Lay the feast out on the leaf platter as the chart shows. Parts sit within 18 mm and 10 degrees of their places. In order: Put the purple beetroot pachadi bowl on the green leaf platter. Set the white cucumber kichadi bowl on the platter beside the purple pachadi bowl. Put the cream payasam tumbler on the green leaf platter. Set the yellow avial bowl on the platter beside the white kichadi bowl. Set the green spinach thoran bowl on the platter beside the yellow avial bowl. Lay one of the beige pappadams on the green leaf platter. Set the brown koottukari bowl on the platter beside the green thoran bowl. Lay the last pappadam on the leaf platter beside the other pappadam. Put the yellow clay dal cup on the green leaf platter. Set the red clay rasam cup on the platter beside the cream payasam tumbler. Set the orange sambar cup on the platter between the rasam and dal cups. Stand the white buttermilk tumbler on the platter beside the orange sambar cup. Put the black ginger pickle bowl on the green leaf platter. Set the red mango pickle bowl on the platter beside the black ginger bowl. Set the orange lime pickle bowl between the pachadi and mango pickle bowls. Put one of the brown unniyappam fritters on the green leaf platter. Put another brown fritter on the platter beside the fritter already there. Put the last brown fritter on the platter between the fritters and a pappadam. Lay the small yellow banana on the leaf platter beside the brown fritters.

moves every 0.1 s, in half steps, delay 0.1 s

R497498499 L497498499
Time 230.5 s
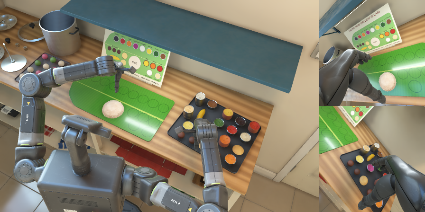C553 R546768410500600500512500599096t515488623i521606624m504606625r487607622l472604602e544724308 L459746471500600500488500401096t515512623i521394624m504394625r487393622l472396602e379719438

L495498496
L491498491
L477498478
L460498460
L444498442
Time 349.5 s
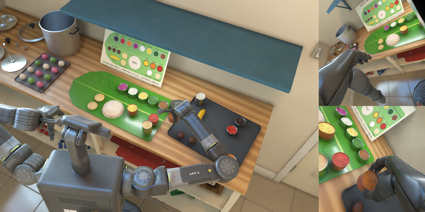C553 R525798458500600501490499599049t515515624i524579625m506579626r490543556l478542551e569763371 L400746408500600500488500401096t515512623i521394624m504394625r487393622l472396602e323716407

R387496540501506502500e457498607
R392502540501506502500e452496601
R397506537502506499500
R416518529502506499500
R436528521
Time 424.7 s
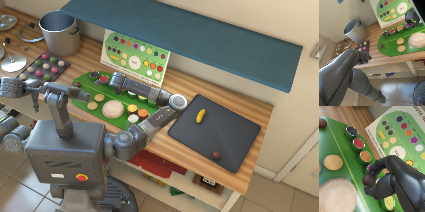C553 R447803505500600500490500600028t515525624i524569625m506568625r490541559l479541554e525771453 L375746443500600500494500400096t515512623i521394624m504394625r487393622l472396602e299715437

R393498541503510501500t502504499m500498499r500501499e393498571
R392502540500510500500e390496561
R391508538500510500500e387498552
R392520535503510501500e388506542
R397530532503510501500e392510531
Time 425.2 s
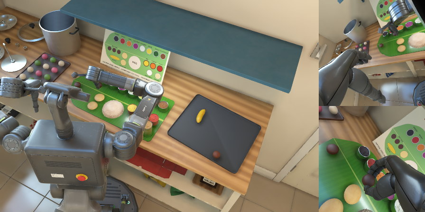C553 R422804516500600500498500600028t517525624i524569625m506568624r490542559l479541553e498771471 L375746443500600500494500400096t515512623i521394624m504394625r487393622l472396602e299715437

R407540529501510502500t499504500i499497500e399516520
R420546525501508502500e413520511
R445548516
R466544509503504501500
R487532505t500506499i500496499m500498500
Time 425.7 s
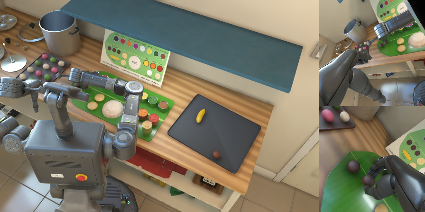C553 R398815523500600501506499600028t515525624i523568625m506568624r490542559l479541553e474775476 L375746443500600500494500400096t515512623i521394624m504394625r487393622l472396602e300715437

R496522500t500504499i500497499
R502510499t500501500i500499500m500499500
R503504496t500499500i500501500m500501500
Rt500498500i500502500m500502500
Rt500498500i500502500m500503500
Rt500497500i500503500m500503500
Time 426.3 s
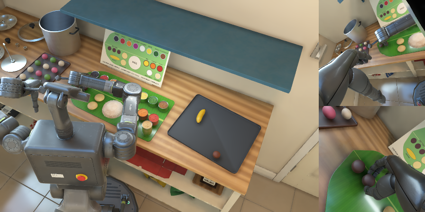C553 R397820524500600502507498600029t515524625i524569625m506568625r490542559l479541553e472778476 L375746443500600500494500400096t515512623i521394624m504394625r487393622l472396602e300715437

Rt500494500i500506500m500506500r500500501l500500501
Rt500492500i500508500m500507500r500500502l500500502
Ri500506500
R503498496r500500502
R504498495t500499500m500502501r500500502l500500502
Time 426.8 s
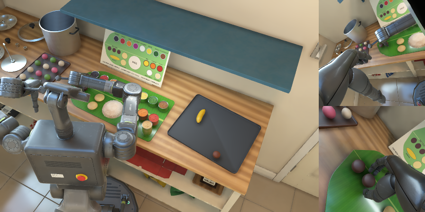C553 R397820524500600502507498600046t515516625i524578625m506577625r490542560l478541555e472778476 L375746443500600500494500400096t515512623i521394624m504394625r487393622l472396602e300715437

R504498495
Rm500501500r500500502
Rr500500502l500500502
hold
R504496498r500500502
R504488498r500499501l501499501
R507476496
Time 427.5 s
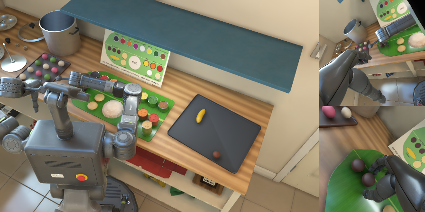C553 R398820523500600502507498600048t515515625i524578625m506578625r490542564l478540558e472778476 L375746443500600500494500400096t515512623i521394624m504394625r487393622l472396602e300715437

R522462490500498500500r500499501
R542450485500496500500t500498500i500502500m500502500l500499501
R568446479500494500500e570472494
R589448471498492501500
R602456466500490500500
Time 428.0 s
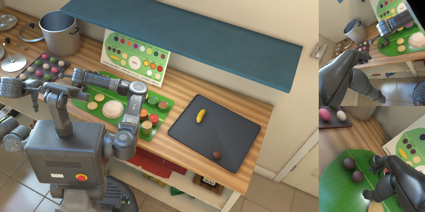C553 R405811521500600502505498600051t515514625i524580625m506580625r490541566l479539560e481774475 L375746443500600500494500400096t515512623i521394624m504394625r487393622l472396602e300715437

R606468461500490500500
R608482460499490498500e613496457
R609494458497490499500e612498447
R608498456497490499500e611500436
R610498455500490500500e607502425
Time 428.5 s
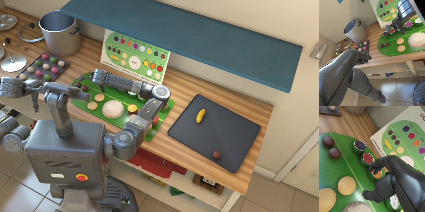C553 R429804512500600502497498600052t515513625i524580625m506580625r490541566l478539560e509772466 L375746443500600500494500400096t515512623i521394624m504394625r487393622l472396602e299716437

R609498453500490500500e603500413
R606500452500490500500e596496403
R605498451498490501500
R605498451497490499500
R604498449499490498500
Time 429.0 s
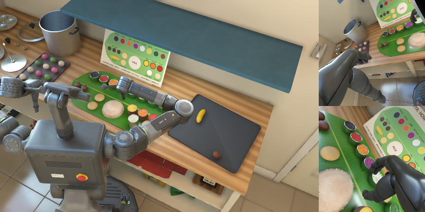C553 R457804500500600502488498599052t515513625i524580625m506580625r490541566l478539560e535771442 L375746443500600500494500400096t515512623i521394624m504394625r487393622l472396602e299716437

R603498447500490500500
R602498445500490500500
R602498445500490500500
R601500443500490500500
R602500441500490500500
